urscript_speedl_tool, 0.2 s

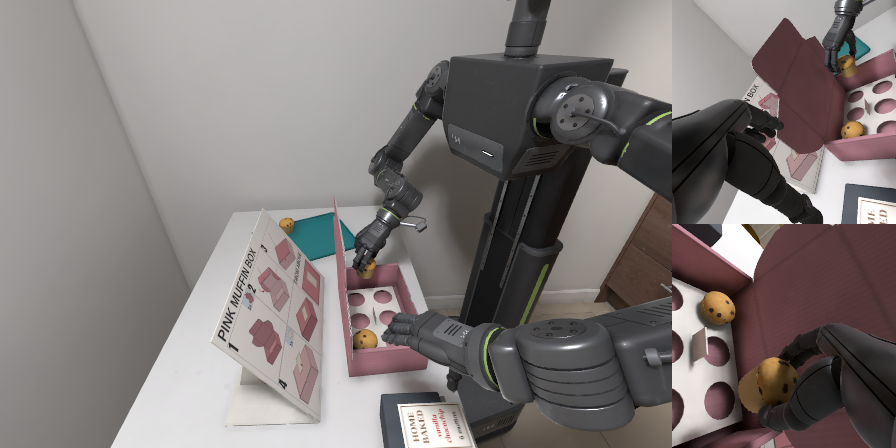R 55 516 618, -31 95 4, -61 -17 -78, 45, tips 12 11 105, 20 68 106, 5 68 105, -9 36 48, -18 34 44. L 109 396 268, -17 97 20, 62 26 -74, 81, tips 13 10 103, 18 -89 104, 3 -90 105, -11 -90 102, -24 -88 86. Base. Camera 661, -2 54 84, 100 4 0

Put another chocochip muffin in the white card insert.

speedl(in_tool([0.115, 0.156, 0.033, -0.07, 0.10, -0.37]), a=5) # right
rq_move(161) # right
set_thumb([0.005, 0.002, -0.002]) # right
set_index([0.000, 0.000, 0.000]) # right
set_middle([0.000, 0.000, 0.000]) # right
set_ring([0.000, 0.000, 0.000]) # right
set_little([0.000, 0.000, 0.000]) # right
speedl(in_tool([0.000, 0.000, 0.000, 0.00, 0.00, 0.00]), a=5) # left
rq_move(0) # left
set_thumb([0.000, 0.000, 0.000]) # left
set_index([0.000, 0.000, 0.000]) # left
set_middle([0.000, 0.000, 0.000]) # left
set_ring([0.000, 0.000, 0.000]) # left
set_little([0.000, 0.000, 0.000]) # left
set_base([0.000, 0.000, 0.00])
